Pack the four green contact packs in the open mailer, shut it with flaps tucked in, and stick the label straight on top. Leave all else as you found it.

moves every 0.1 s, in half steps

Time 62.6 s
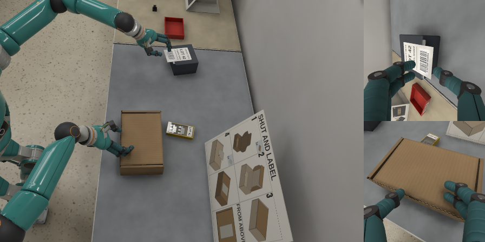C558 R483739371562571534549499413070t500456645i512543647m488543647e425690281 L513734483568571518431571482032t500525646i512476646m488476646e405699502

hold
L502500499
L503500498
hold
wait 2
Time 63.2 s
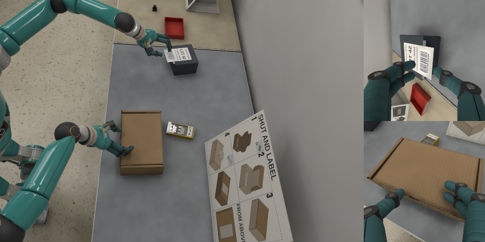C558 R483739371562571534549499413070t500456645i512543647m488543647e425690281 L514734483568571518431571482032t500525646i512476646m488476646e405699501

R506478498504500505500t500508500i500492500m500491500 L506512501499498498500
R514456492506498508500t500512500i500488500m500488500 L510522500499496498500t500495500i500503501m500503501
R530456479512496516500t500512500i500488500m500488500 L513522500500496500500i500504501m500504501
R542474467517494525500t500512500i500488500m500488500 L514518502t500494500i500505500m500504500
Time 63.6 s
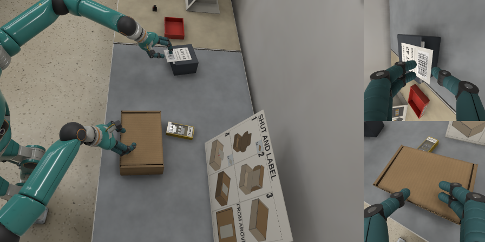C558 R486732369557573538549506413051t500466646i512534647m488533647e423688279 L516737483568571519432571480027t500521646i512478647m488477647e407701501

R550484463521490530500t500502500i500498500m500498500 L515518503t500494500i500506500m500506500
R551488465521490530500t500505499i500496499m500496499 L515516506t500495500i500506500m500506500
R551490465521492530500t500505500i500495500m500496500 Lt500500499i500506500m500505500
R550492466521492530500t500504499i500497499m500496499 Lt500502500i500506500m500506500
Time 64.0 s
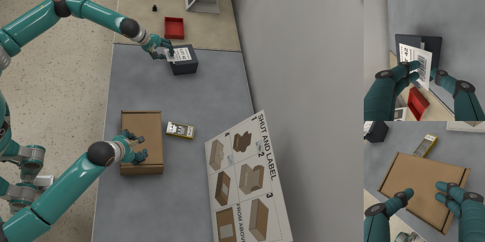C558 R498729360536576554550533420036t500473645i512527646m488526646e424693277 L518740484568571519432571480015t500517645i512485647m488484647e409702499

R550490466519490528500t500502500i500498500m500498500 L500500500i500506500m500506500
R550490466521492527500t500501500i500499500m500499500 Li500506500m500506500
R550492466521492527500t500504500i500497500m500497500 Li500506500m500506500
R545494470517492525500t500501500i500499500m500499500 Li500506500m500506500
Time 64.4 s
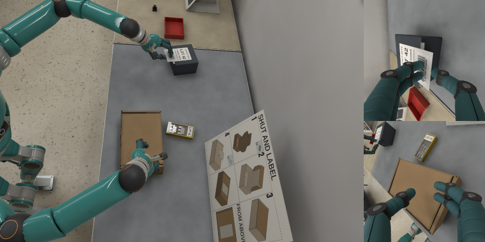C558 R507727354519572566547553429032t500475645i512525646m488524646e430700284 L518740484568571519432571480011t500518646i512491647m488490647e409702499

R528496483511496514500t500504499i500497499m500497499 Lm500506500
R511498494504500505500t500499500i500499500m500500501 Lt500495499i500503499m500503499
Lt500493498i500503498m500502498
Rt500498501m500501501 Li500504498m500502498
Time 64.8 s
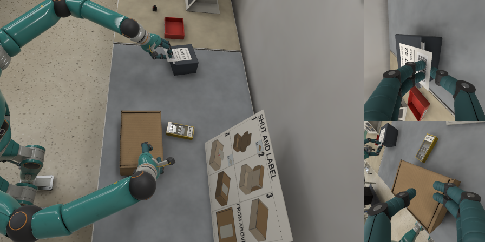C558 R510727351513570570544559433030t500476645i512523646m488523647e433701290 L518740484568570519432571480004t500515645i512494647m488494646e409702499

hold
R500500500
hold
hold
L500484500
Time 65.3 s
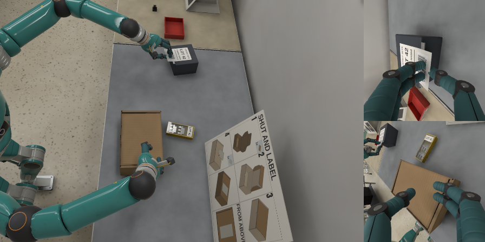C558 R510727351514570570544559432031t500475646i512523646m488523647e433701289 L518740484568570519432571480003t500514645i512494647m488494646e409702499

L500464500e501480494
L500438500
L499418498m500502500
L499404498t500498500
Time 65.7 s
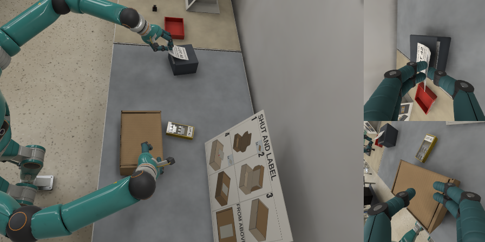C558 R510727351514570570544559432031t500475646i512523646m488523647e433701289 L518728484568570519432571480000t500512644i512497646m488496645e409697498

L499404493
L495420471
L490440445500502500500i500502499m500502499
L486468430500504500500t500498499
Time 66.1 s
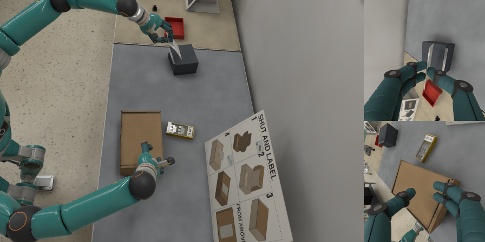C558 R510727351514570570544559432031t500475646i512523646m488523647e433701289 L517709476569571518432571481000t500512645i512497646m488496646e411691494

L484492421500504500500
L484502418500504500500
L485504416500504500500
L482502415501504502500e514486476
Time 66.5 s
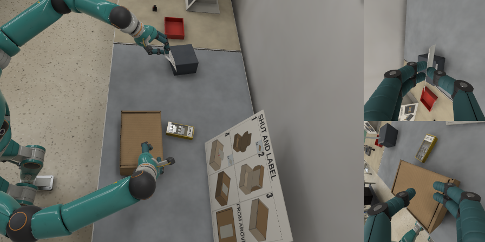C558 R510727351514570570544559432031t500475646i512523646m488523647e433701289 L513710458569570516432571483000t500512644i512497646m488496646e413690490

L482502415500504500500
L483502417500504500500
L483502417500506500500
L483502417
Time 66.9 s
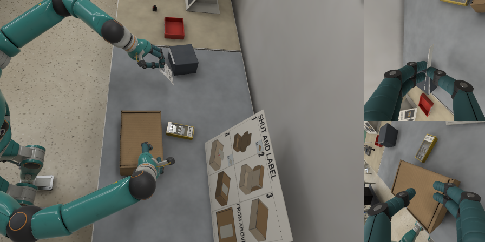C558 R510727351514570570544559432031t500475646i512523646m488523647e433701289 L509710440570570514431571486000t500512644i512497646m488496646e417687484

L485504416500504500500
L485504416500504500500
L483502417498506501500
L483502417
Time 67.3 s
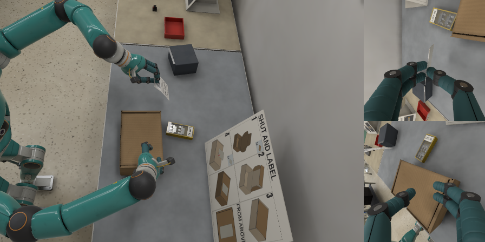C558 R510727351514570570544559432031t500475646i512523646m488523647e433701289 L505711421570571511430571488000t500512644i512497646m488496646e422686475

L483502417500504500500
L483502417501504502500
L483502417500504500500e516488446
L482502415500504500500e514486443
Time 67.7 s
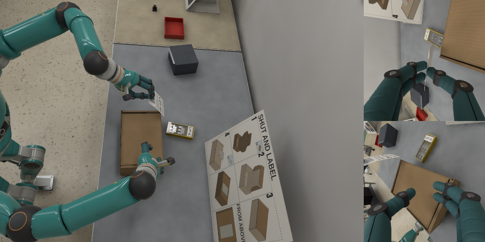C558 R510727351514570570544559432031t500475646i512523646m488523647e433701289 L501711403570571510430571490000t500512644i512497646m488496646e426684464

L482504415500506500500
L483504417500506500500
L483502420500504500500
L485502426500504500500
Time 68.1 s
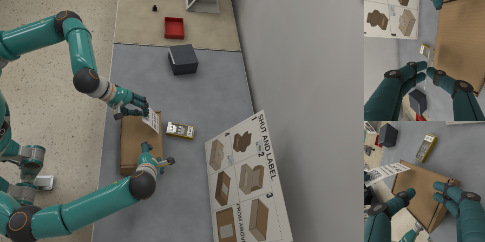C558 R510727351514570570544559432031t500475646i512523646m488523647e433701289 L497712385570571508429570493000t500512644i512497646m488496646e429682451

L486502437
L492500463500502500500
R500500500
hold
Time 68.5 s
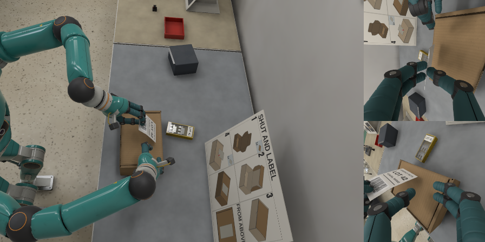C558 R510727351514570570544559432031t500475646i512523646m488523647e433701289 L496712378570571507429570494000t500512644i512497646m488496646e430682444

hold
L503516500
L504530499
L506538501
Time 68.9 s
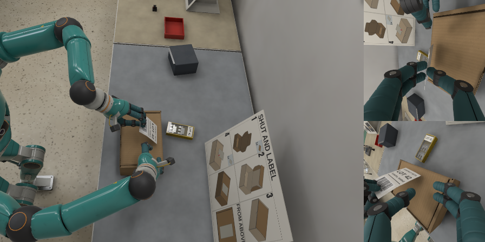C558 R510727351514570570544559432031t500475646i512523646m488523647e433701289 L497716378570571507429570494000t500512644i512497646m488496646e430684444

L503538500499500498500
L497536500
R501500504 L492530499
R499502528 L486526498
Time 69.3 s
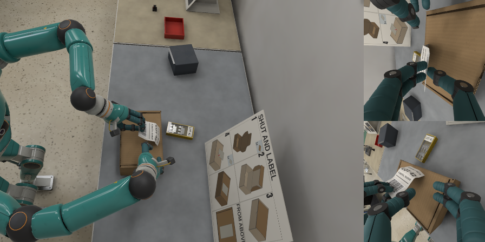C558 R511727352514570570544559432031t500475646i512523646m488523647e433701290 L496723378571570506430571493000t500512644i512497646m488496646e432687445

R496504554 L482524499
R496506569 L482524499
R497506571499500498500 L483524498
R498508572e510492535 L483526498
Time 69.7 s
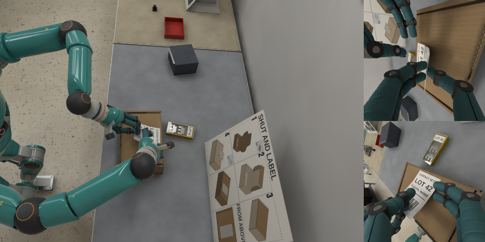C558 R510728367514570570545558432031t500475646i512523646m488523647e436701295 L492729378571571506430571493000t500512644i512497646m488496646e432689446

R497508571 L484526500
R498510565 L487524500
R499516554 L489520499
R499526531 L490520497
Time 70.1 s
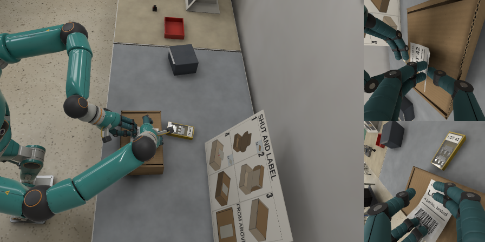C558 R510731380514571570545558432031t500475646i512523646m488523647e438701303 L489734378571571506430571493000t500512644i512497646m488496646e433691447

R499532511 L492518499
R500530500 L494512499
R502524499
R500522500
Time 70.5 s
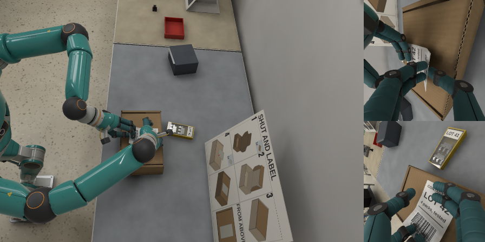C558 R510736380514570570545558432030t500475646i512523646m488521646e438704303 L488736378571571506430571493000t500512644i512497646m488496646e433692447

R498524501
R498522501m500506502
Rm500509503
Rm500512503
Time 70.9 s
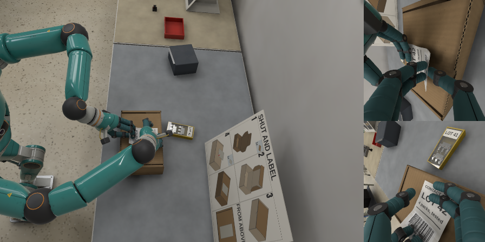C558 R510737380515570569545558432027t500475646i512523646m488515644e438704302 L488736377571571506430571493000t500512644i512497646m488497646e433692447

Rm500513503
Rm500515504 Li500502500m500501500
R497522502m500516504 Lt500499500i500501500
R497524502m500517504 Lt500501500i500499500m500499500
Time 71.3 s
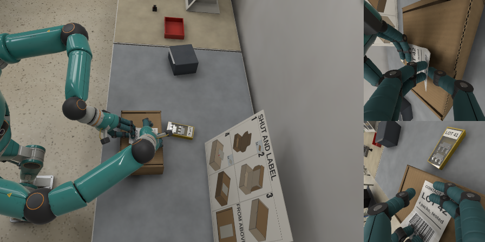C558 R510737380515570569545558432027t500475646i512523646m488515644e438704302 L488736378571571506430571493000t500512645i512497646m488497646e433692447

R497526502m500519504 Lt500502500i500498500m500498500
Rm500520504 Lt500504500i500496500m500496500
Rm500522505 L497500500t500505500i500495500m500495500
Rm500523505 L494500499t500506500i500490500m500491500
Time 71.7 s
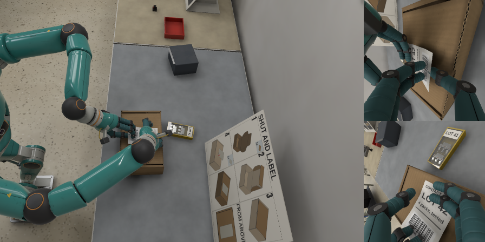C558 R510737380515570569545557432027t500475646i512523646m488516644e438704302 L487736378571571506430571493007t500517645i512493646m488493646e433692447

Rm500524505 L493500498t500506501m500492501
R500526503m500526505 L488500497t500506501i500493501m500493501
Rm500527505 L476498499t500502501
Rm500528505 L468500498t500497500
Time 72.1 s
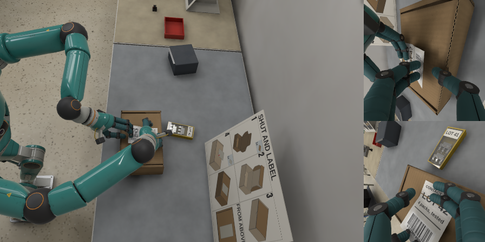C558 R510737380515570570545558432028t500475646i512523646m488517644e438704302 L483735377571570506430571493020t500522646i512485647m488485646e433691447

Rm500529505 L463500496t500495500i500499500
Rm500530505 L463498496
Rm500531505 L479500499
Rm500533505 Lt500499500
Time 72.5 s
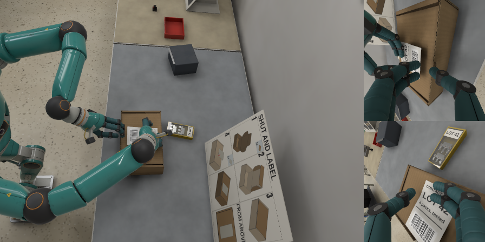C558 R510737380515570570545558432028t500475646i512523646m488518645e438704302 L476735376571570506430571493016t500517646i512485647m488485647e433690447

Rm500534505 L503502500
Rm500535504
Rm500536504
Rm500537504
Rm500537504 L506504501
Rm500538504
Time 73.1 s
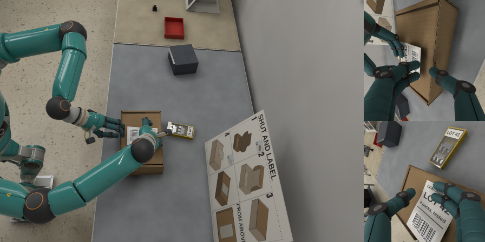C558 R509736381515570570545558432029t500475646i512523646m488519646e438704302 L477735376571571506430571493015t500517646i512485647m488485647e433690447

Rm500538503
Rm500539503 L504502499
hold
Rm500539502
R504520499m500540502 L497508510
R504496499497500502500 L486518524
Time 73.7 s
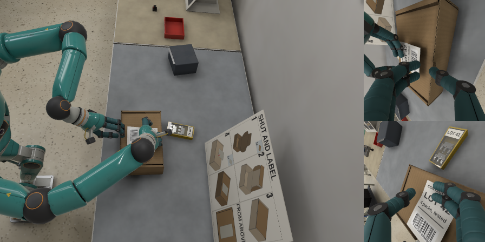C558 R509736381514570570545558432030t500475646i512523646m488522646e438704302 L476736377571571506430571493015t500517646i512485647m488485647e433690448

R498484497497500502500 L476526534
R486494495 L471528538
R481508492m500526498 L474528535
R482524494 L481528530501500502500
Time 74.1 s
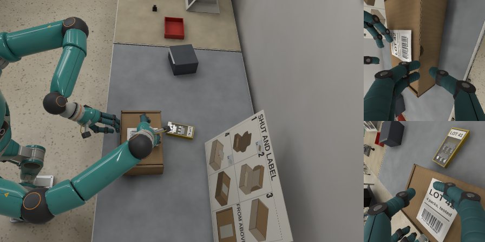C558 R507732381514571569545558432041t500475646i512523646m488543649e437702301 L470741385571570506430571493015t500517646i512485647m488485647e432692455

R489534496m500516499 L492530522
R492540496m500512500 L503528510
R482540496m500510500 L511524504
R468538498m500508500 L514524502
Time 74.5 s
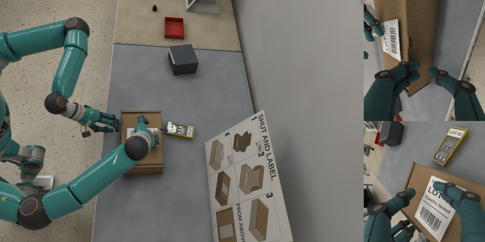C558 R506733380516570569546557432039t500475646i512523646m488539648e436702297 L470746388570571506429571494015t500517646i512485647m488485647e432695458

R458534498m500508501 L513518500
R453530499m500508501 L507508499
R453528499m500507502e484494467 L506504501
R455528497m500506502e488496471 Li500498501
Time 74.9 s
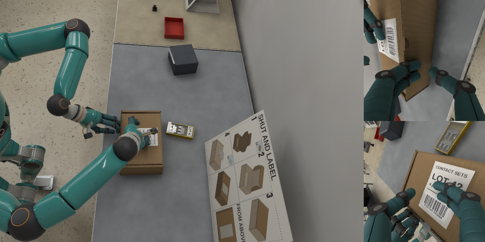C558 R497735380515571569546557432035t500475646i512523646m488530647e433700290 L471749388571571506430571494014t500517646i512486646m488486646e433697458

R458524498499500506500m500505503 Lm500498501
R458520498m500504503 Li500497501
R456520496 Lm500497501
R458518495m500506502
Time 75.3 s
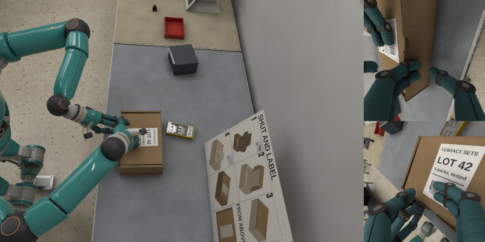C558 R488736379515571569545557431031t500475646i512523646m488524648e430699284 L471749388571571506430571494014t500517646i512486646m488485646e433696458

R469506496 Li500497501
R486488498 Lm500497501
R520476502m500508501 Li500497501
R561476506m500500499 Lm500499500
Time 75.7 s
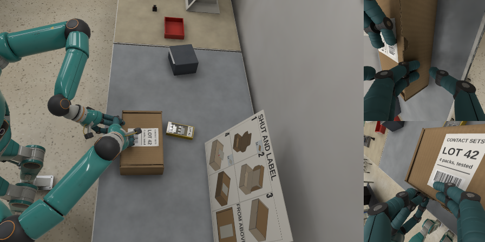C558 R486733379514571569544558431034t500475646i512523646m488530649e429698284 L471749388570571506430571494016t500517646i512484647m488483647e433696458

R586488509m500495498 Lm500501500
R594498510m500493498
R582508507
R558514506
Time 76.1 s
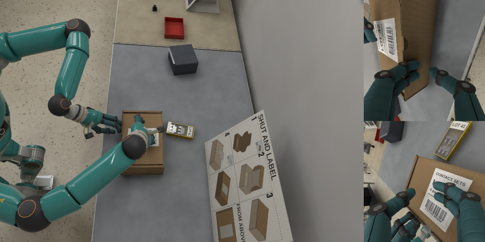C558 R504732380513571569544558432032t500475646i512523646m488524647e437702298 L471749388570571506429571494016t500517646i512484647m488484647e433696458

R534520504 Li500499500
R516524500
R504522499
R502514499
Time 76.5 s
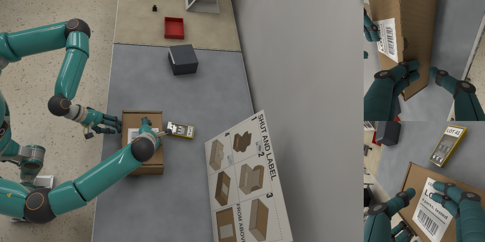C558 R509736380514571569545558431029t500475646i512523646m488520646e438704302 L471749388570571506429571494016t500517646i512484647m488484647e433696458

Rm500504501
Rm500506502
Rm500507502 Li500500499
Rm500508502
Rm500509502
Rm500510503 L498500501i500501501
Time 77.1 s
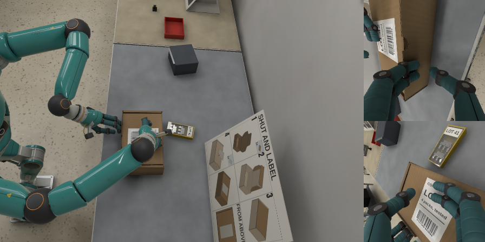C558 R509736380514571569545557431029t500475646i512523646m488519645e438704302 L471749388570571506429570494016t500517646i512484646m488484647e433696458

Rm500511503
Rm500511503
Rm500512503
Rm500513503
hold
R503502500m500514503
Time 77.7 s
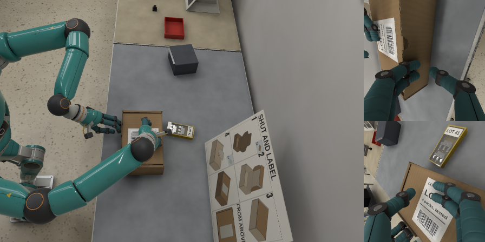C558 R509736381514571569545557431030t500475646i512523646m488520646e438704302 L471749388570571506429570494016t500517646i512485647m488484647e433696458

R508496501m500514503
R521498501501500502500m500514503
R527506502
R522520503m500509502
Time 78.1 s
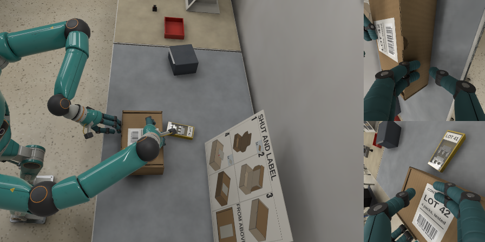C558 R513735381513571569544558432032t500475646i512523646m488525647e439704307 L471749388570571506429570494016t500517646i512485647m488484647e433696458

R514532502m500508502
R506532501m500510502
hold
Rm500516504
Rm500518505
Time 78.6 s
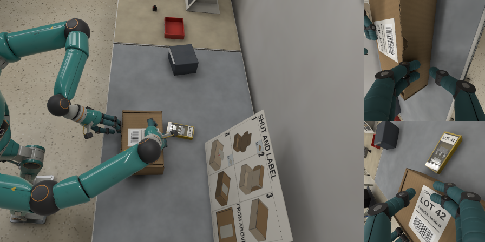C558 R514737380514571569544558431028t500475646i512523646m488518645e440705308 L471749388570571506429570494016t500517646i512485647m488484647e433696458

R501518504m500519505 L500500503
R502502499m500520505 L488492514
R499482488500500500500t500496500i500504500m500526504 L475482530t500503500i500496500m500497500
R495464468496500495500t500488500i500512501m500536501 L471472543493498501500t500512500i500488500m500488500
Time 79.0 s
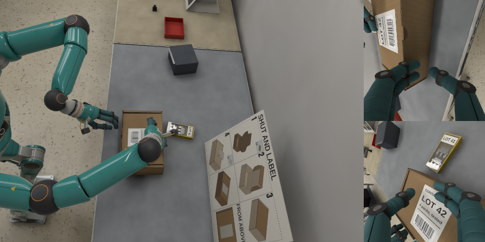C558 R514734379514572568545557431038t500473646i512525646m488532649e440704308 L467747393570571506429570493018t500518646i512483647m488483647e431695461

R488456449495500491500t500484500i500516501m500536497 L472464552485494504500t500515500i500484500m500484500
R478454433493500488500i500513500m500515497e472462428 L474456564479488506500
R474454421492500486500m500494499 L474450571474486505500m500493499e443478593
R471454418490500485500m500485500 L475446575472486507500
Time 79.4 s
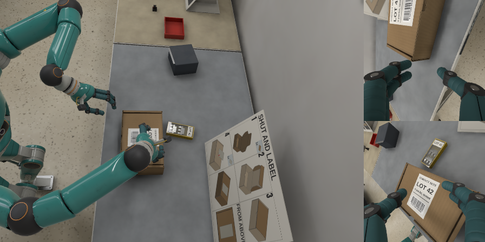C558 R510725366520574565549550428070t500460646i512539647m488553646e434697294 L462738405568574500428566478046t500532646i512469647m488469647e422691479

R471456418490500485500m500487500 L476446577471486508500t500501500
R471458418490500485500 L478448576471484508500
R473458420490500485500 L477450574473486508500
R476462430492500486500m500498500 L479454564477488506500
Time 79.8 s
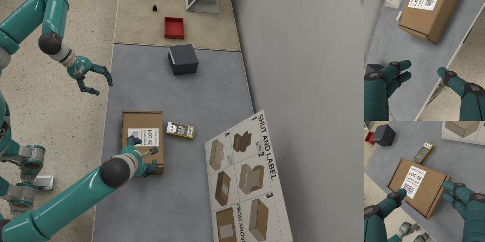C558 R503714346530575559554537425065t500459646i512540647m488541646e424692278 L456725423564576490429554455047t500532646i512468647m488469646e404690499

R481472446495498491500 L484464551481490505500
R491486469496498495500 L494482528490494503500
L499494508497498502500
hold
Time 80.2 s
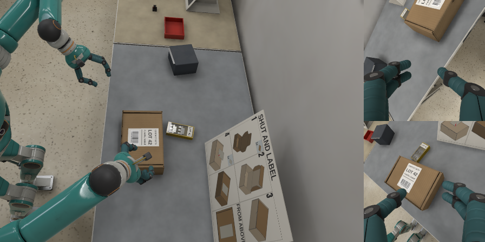C558 R501711340532575557556533424064t500459646i512540647m488540646e420691273 L455722428563577487429549449047t500532646i512468647m488469646e395690505

hold
hold
hold
hold
